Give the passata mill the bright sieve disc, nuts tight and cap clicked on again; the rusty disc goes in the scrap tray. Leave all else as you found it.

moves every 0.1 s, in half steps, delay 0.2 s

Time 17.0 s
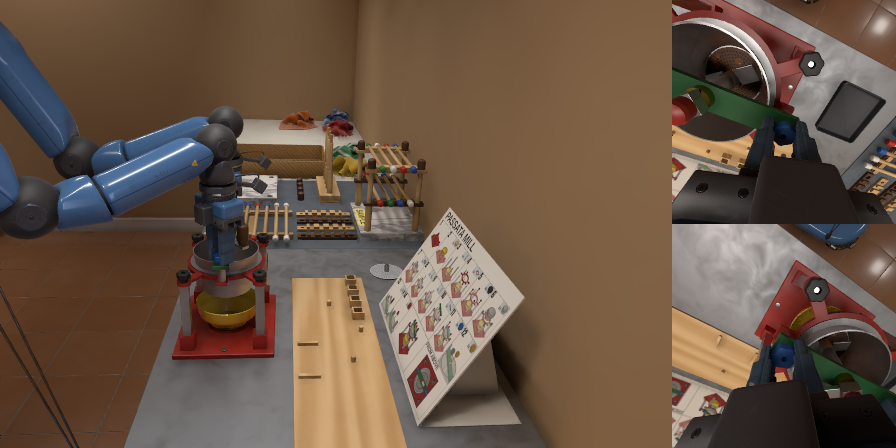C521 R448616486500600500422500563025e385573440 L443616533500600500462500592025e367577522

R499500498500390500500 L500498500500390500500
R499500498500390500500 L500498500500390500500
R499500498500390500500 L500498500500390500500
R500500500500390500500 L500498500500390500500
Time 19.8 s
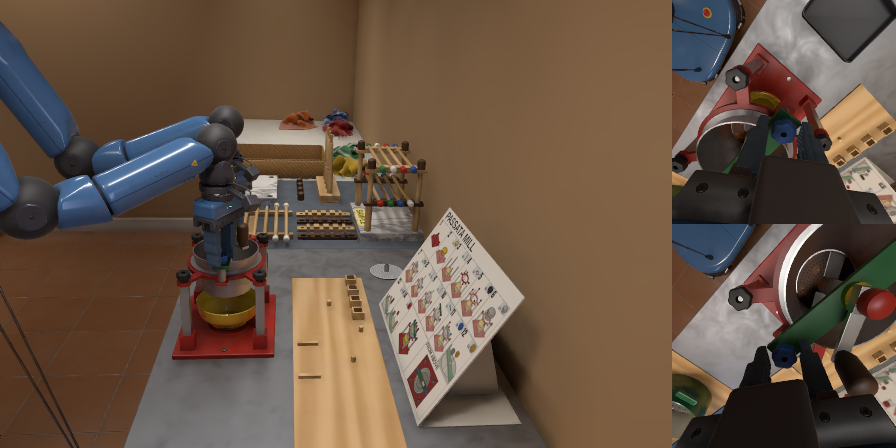C521 R448615486500600500544500590036e385573440 L444615533500600500581500558036e367577523

hold
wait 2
R500500500500544500500 L500498500500544500500
R500500500500588500500 L500498500500586500500
R500500500500602500500 L500498500500600500500
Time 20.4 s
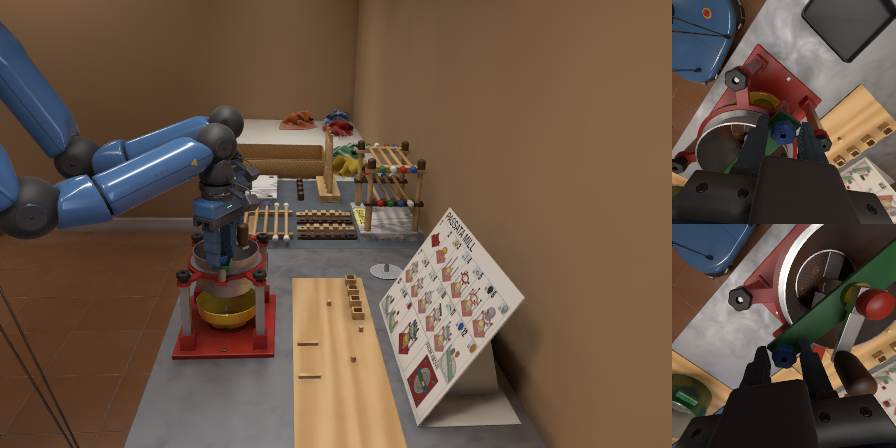C521 R448615486500600500556500583036e385573440 L443615533500600500588500547036e367577523

R500498500500602500500 L500500500500604500500
R499498498500602500500 L500500500500604500500
R499500498500604500500 L500500500500602500500
R500500500500604500500 L499498498500602500500
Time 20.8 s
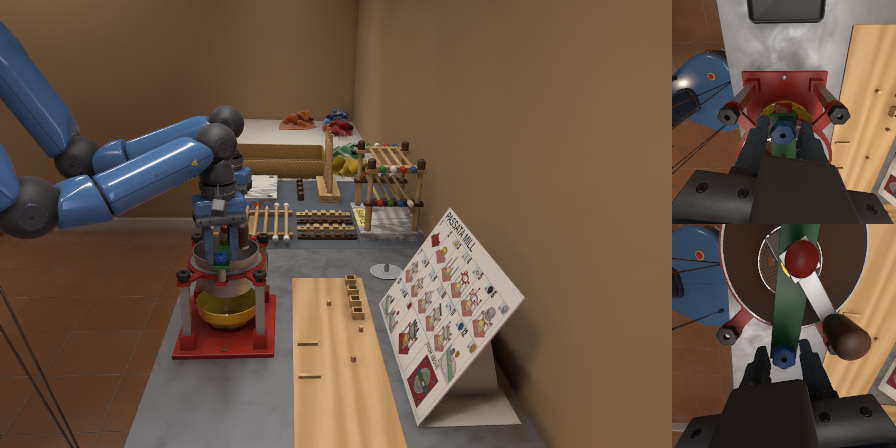C521 R448615486500600500598500521036e385573440 L444615533500600500596500471036e367577523

R500500500500602500500 L497498499500604500500
R498498501500602500500 L498500501500604500500
R498500501500604500500 L500500500500602500500
R500500500500604500500 L500500500500602500500
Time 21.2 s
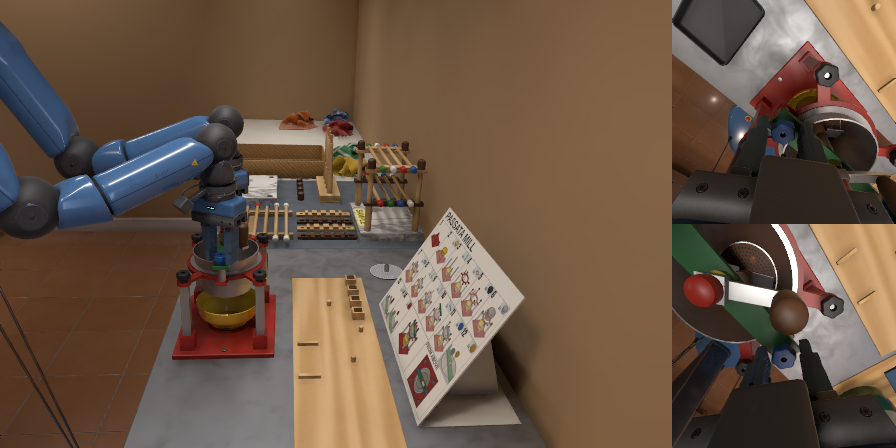C521 R448615486500600500584500445036e385573440 L443615533500600500547500412036e367577523

R500498500500602500500 L500500500500604500500
R500498500500602500500 L500500500500604500500
R500500500500604500500 L500498500500604500500
R500500500500602500500 L500498500500602500500
